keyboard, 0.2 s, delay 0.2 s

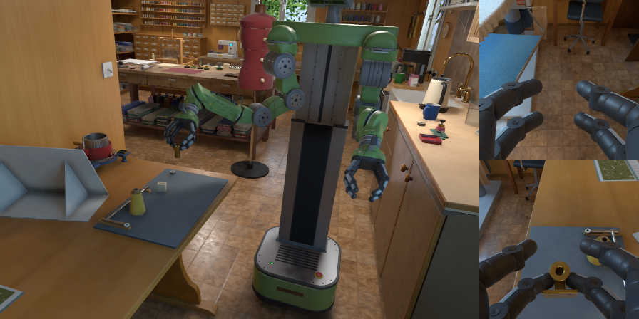R -212 450 1147, -20 58 -79, -97 0 25, 40, tips 18 -28 147, 18 28 147, -18 13 143, -18 -13 143. L 362 429 792, -26 57 -78, -95 0 32, 32, tips 18 23 147, 18 -24 147, -18 -24 146, -18 24 147. Base. Camera 706, 2 40 92, 100 -5 0

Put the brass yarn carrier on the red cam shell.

B -8 -49 0.0
